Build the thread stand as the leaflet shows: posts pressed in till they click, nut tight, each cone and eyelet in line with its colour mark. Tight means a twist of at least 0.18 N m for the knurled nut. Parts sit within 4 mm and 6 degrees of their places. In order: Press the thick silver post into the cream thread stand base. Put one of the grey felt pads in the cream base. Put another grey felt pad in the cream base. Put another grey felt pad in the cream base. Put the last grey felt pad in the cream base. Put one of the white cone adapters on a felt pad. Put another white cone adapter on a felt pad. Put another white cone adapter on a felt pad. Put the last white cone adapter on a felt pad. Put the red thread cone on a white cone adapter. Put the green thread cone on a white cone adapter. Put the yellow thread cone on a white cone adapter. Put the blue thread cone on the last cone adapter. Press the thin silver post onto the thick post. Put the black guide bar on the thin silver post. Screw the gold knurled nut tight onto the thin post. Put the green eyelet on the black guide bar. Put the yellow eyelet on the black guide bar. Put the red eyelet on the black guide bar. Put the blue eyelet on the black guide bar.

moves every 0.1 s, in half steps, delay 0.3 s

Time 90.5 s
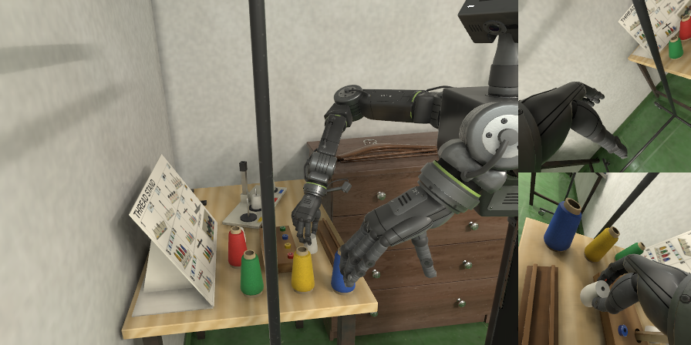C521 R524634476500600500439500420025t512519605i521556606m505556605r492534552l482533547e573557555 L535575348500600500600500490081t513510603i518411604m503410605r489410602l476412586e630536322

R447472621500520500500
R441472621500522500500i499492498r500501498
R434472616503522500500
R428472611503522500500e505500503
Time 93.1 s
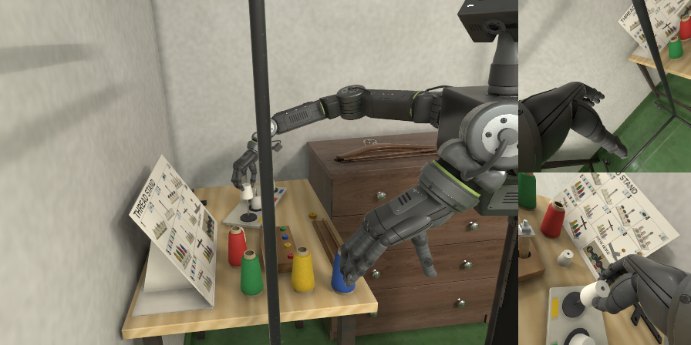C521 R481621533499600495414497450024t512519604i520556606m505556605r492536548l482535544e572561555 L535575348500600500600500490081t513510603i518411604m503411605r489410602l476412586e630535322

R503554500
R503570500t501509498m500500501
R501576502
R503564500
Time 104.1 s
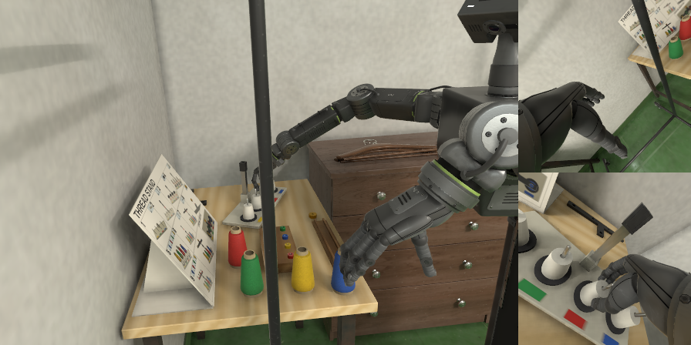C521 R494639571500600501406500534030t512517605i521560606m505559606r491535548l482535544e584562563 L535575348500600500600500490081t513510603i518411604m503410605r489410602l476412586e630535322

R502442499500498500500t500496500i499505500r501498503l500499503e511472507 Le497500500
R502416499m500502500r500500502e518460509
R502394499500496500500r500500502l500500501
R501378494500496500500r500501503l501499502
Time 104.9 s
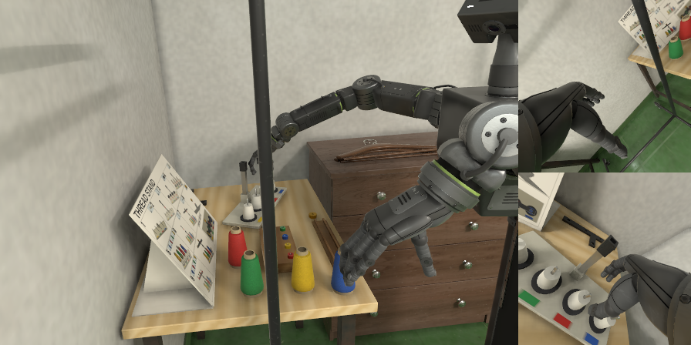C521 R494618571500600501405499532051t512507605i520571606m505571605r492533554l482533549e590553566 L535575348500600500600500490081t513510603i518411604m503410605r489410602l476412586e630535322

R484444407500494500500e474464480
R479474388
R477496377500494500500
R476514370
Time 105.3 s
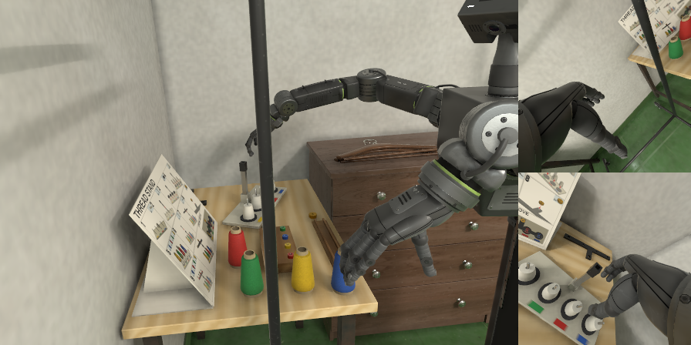C521 R493600562500600501404500529051t512507605i520571606m505571605r492533556l482533550e589546565 L536574348500600500600500490081t513510603i518411604m503410605r489410602l476412586e630535322

R475524368498494501500
R476528370498494501500e440494451
R478530368497494500500e437496445
R478528368499494498500e434500438
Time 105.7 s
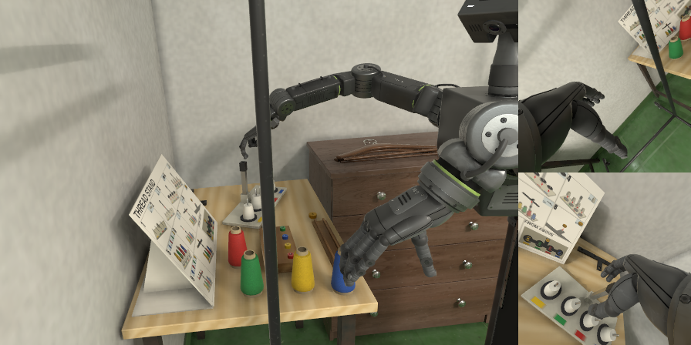C521 R488600541500600501404500527051t512507605i520571606m505571605r492533556l482533550e580544559 L535575348501600500600499490081t513510603i518411604m503410605r489410602l476412586e630535322

R477528367500494500500e433504431
R477530367498494501500e434508425
R476530370e438510421
R478530368498494501500e442512416
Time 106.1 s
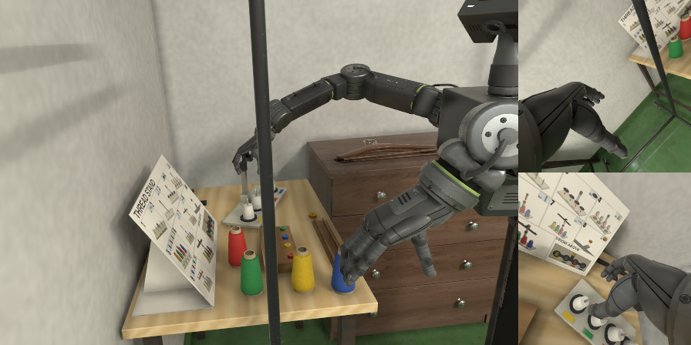C521 R484605518501600501403501523051t512507605i520571606m505571605r492533556l482533550e569544549 L535575348501600500600499490081t513510603i518411604m503411605r489410602l476412586e630535322

R478530371
R480534377500494500500
R481534389
R485534409498496501500
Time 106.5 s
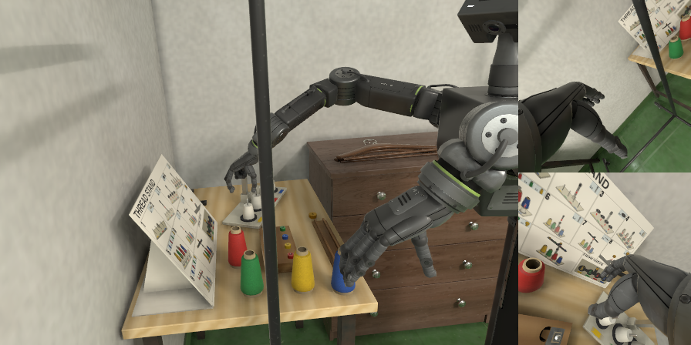C521 R479610496500600500402500520051t512507605i520571606m505571605r492533556l482533550e558546535 L535575348500600500600500490081t513510603i518411604m503410605r489410602l476412586e630535322

R490530431
R495522455
R497516474
hold
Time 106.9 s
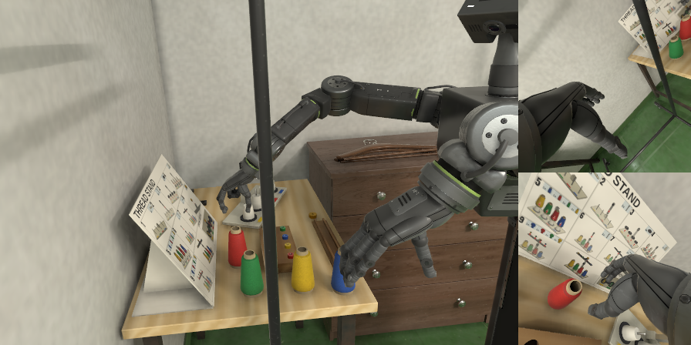C521 R475617476501600500402501518051t512507605i520571606m505571605r492533556l482533550e552551522 L535575348501600500600500490081t513510603i518411604m503411605r489410602l476412586e630535322

R500504497
R503500500
hold
hold
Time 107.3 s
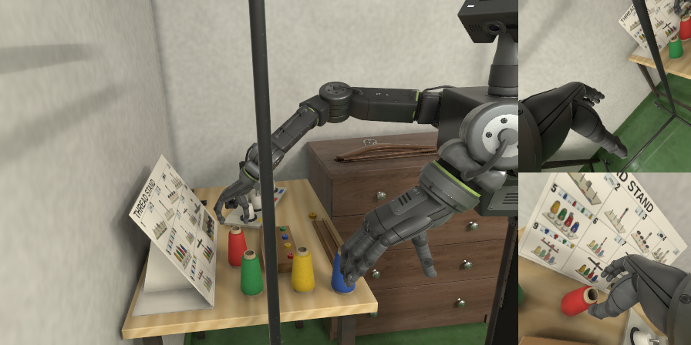C521 R475619472501600500402500518051t512507605i520571606m505571605r492533556l482533550e551553518 L535575348500600500600500490081t513510603i518411604m503410605r489410602l476412586e630535322

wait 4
R503498503
hold
hold
hold
R503512503e496504493
R504528502e496512493
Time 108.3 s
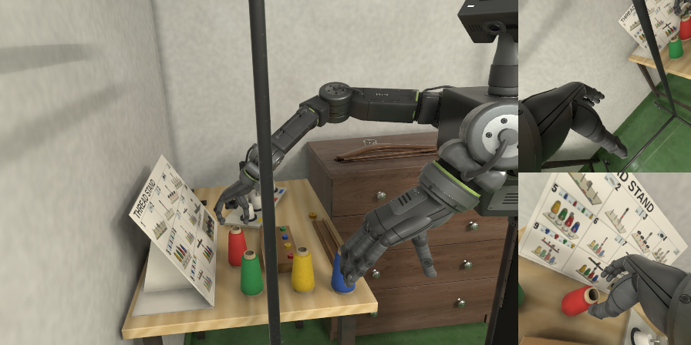C521 R475619472500600500402500518051t512507605i520571606m505571605r492533556l482533550e551553519 L535575348500600500600500490081t513510603i518411604m503411605r489410602l476412586e630535322

R503542500e497520490
R503550500e497528490
R503548500e497530490
R503538503e496526493
R504524502e499512493
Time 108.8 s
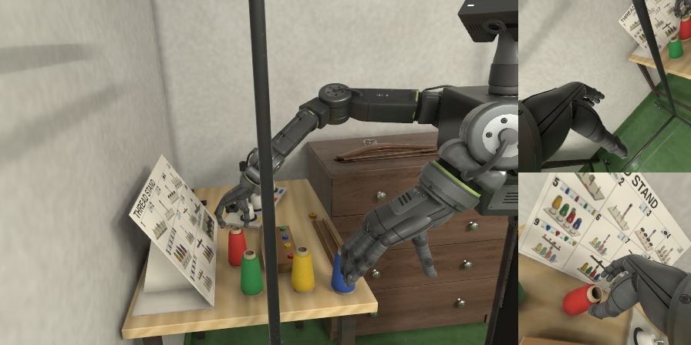C521 R475624472500600500402500518051t512507605i520571606m505571605r492533556l482533550e550556517 L535575348501600500600500490081t513510603i518411604m503410605r489410602l476412586e630535322

Re499506496
hold
hold
R501498502t500502500i500499500m500497500
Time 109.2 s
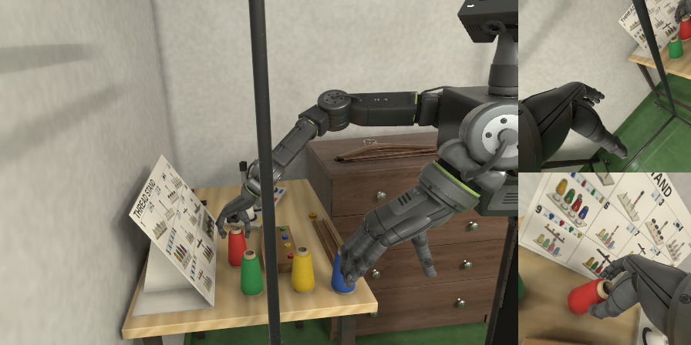C521 R475631472500600500402500518051t512507605i520571606m505571605r492533556l482533550e550558516 L535575348500600500600500490081t513510603i518411604m503410605r489410602l476412586e630535322

R501498502500498500500t500504500i500497500m500495500
Rm500495500
Rt500504500i500497500m500495500
Rt500504500i500496500m500495500
Rt500504500i500495500m500495500
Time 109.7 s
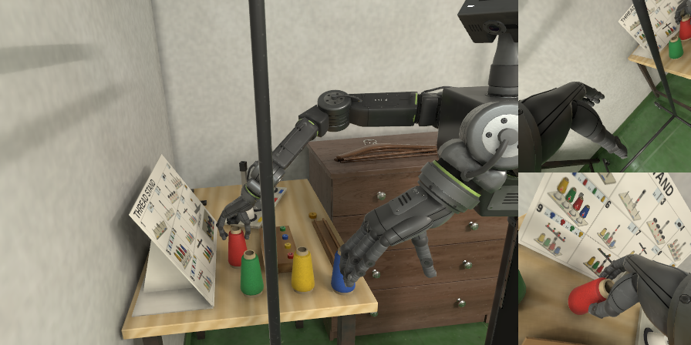C521 R475631472500600500401500517045t512510605i520569606m505567605r492533556l482533550e550558516 L535575348500600500600500490081t513510603i518411604m503410605r489410602l476412586e630535322

Rt500499500i500495500m500498500
Ri500494500m500501500
R503492503i500494500
R503482503t500502500i500498500m500499500
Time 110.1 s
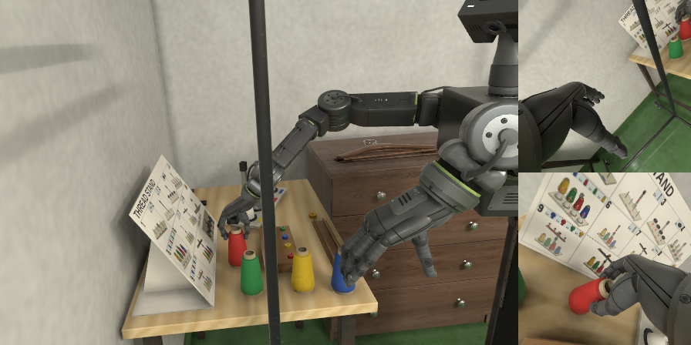C521 R475631472500600500401500517040t512512605i520564606m505564605r492533556l482533550e550558517 L535575348500600500600500490081t513510603i518411604m503410605r489410602l476412586e630535322

R503464503500502500500t501508499i500497499m500496499r500500499l501500499
R503442503t501513498i500496498m500494498r500500497l501500498
R504420507500504500500t501513498i499494498m500494498
R505400516m500495499l500500498e511442520
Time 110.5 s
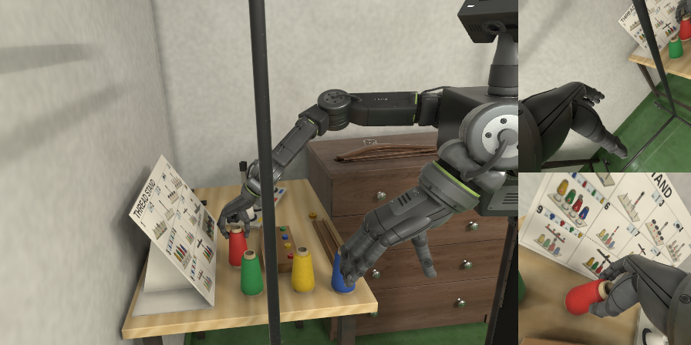C521 R475628472500600500401500517039t512511605i520561606m505563605r492533556l482533550e550557517 L535575348501600500600499490081t513510603i518411604m503411605r489410602l476412586e630535322

R511396532500504500500t501512498i499492499m500494499r500500498l500500498
R516398551500506500500r500500498
R524416573500506500500r500500498l501500498
R529434592500506500500
